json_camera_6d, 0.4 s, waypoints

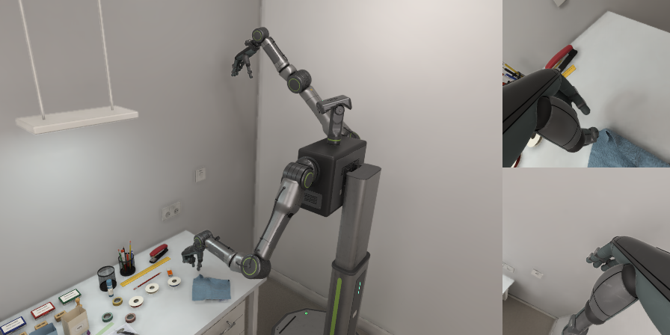R -54 -540 1907, -3 93 36, -76 -26 60, 114, tips 18 -13 147, 25 124 148, 5 125 149, -15 125 145, -33 123 122. L -298 530 1763, 1 95 31, 72 21 -67, 14, tips 18 -33 148, 18 -78 149, 7 -52 88, -11 -47 79, -25 -46 71. Camera 1950, 3 -93 -36
{"right": {"position": [-0.054, -0.540, 1.907], "rotation": [-0.650, 0.258, -0.715, -0.760, -0.256, 0.598], "gripper": 0.114, "thumb": [0.018, -0.013, 0.147], "index": [0.025, 0.124, 0.148], "middle": [0.005, 0.125, 0.149], "ring": [-0.015, 0.125, 0.145], "little": [-0.033, 0.123, 0.122]}, "left": {"position": [-0.298, 0.530, 1.763], "rotation": [0.697, -0.233, 0.678, 0.717, 0.208, -0.666], "gripper": 0.014, "thumb": [0.018, -0.033, 0.148], "index": [0.018, -0.078, 0.149], "middle": [0.007, -0.052, 0.088], "ring": [-0.011, -0.047, 0.079], "little": [-0.025, -0.046, 0.071]}}

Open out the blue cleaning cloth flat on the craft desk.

{"right": {"position": [-0.054, -0.540, 1.907], "rotation": [-0.650, 0.258, -0.715, -0.760, -0.256, 0.598], "gripper": 0.114, "thumb": [0.018, -0.013, 0.147], "index": [0.025, 0.124, 0.148], "middle": [0.005, 0.125, 0.149], "ring": [-0.015, 0.125, 0.145], "little": [-0.033, 0.123, 0.122]}, "left": {"position": [-0.299, 0.525, 1.762], "rotation": [0.691, -0.241, 0.682, 0.722, 0.263, -0.639], "gripper": 0.014, "thumb": [0.018, -0.033, 0.148], "index": [0.018, -0.078, 0.149], "middle": [0.007, -0.052, 0.088], "ring": [-0.011, -0.047, 0.079], "little": [-0.025, -0.047, 0.070]}}
